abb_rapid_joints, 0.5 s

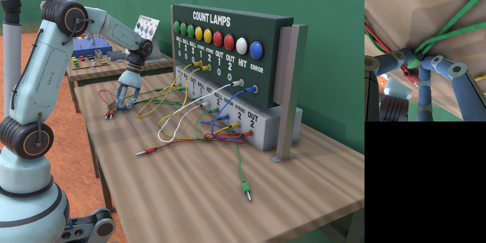R joints -30 11 98 -1 84 98, 330 195 13, -42 -12 -90, 38 -92 -5, 12, tips 0 -29 147, 3 2 145, -10 5 148. Torso joints 18. Base. Camera 113 -923 473, 35 83 -43, 91 -41 -3
MoveAbsJ [-30.0,11.4,97.5,-0.7,83.7,97.9], vmax, fine, tool0;
g_MoveTo 12.5;
Set_thumb [0.0,-28.9,146.5];
Set_index [2.6,1.9,145.4];
Set_middle [-9.6,4.7,148.1];
Set_torso [18.0];
Set_base [0.0,0.0,0.0];

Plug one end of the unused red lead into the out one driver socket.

MoveAbsJ [-30.0,11.6,97.8,-0.9,83.4,98.1], vmax, fine, tool0;
g_MoveTo 0.0;
Set_thumb [0.0,-23.2,146.1];
Set_index [0.6,-0.1,146.4];
Set_middle [-0.2,0.0,146.7];
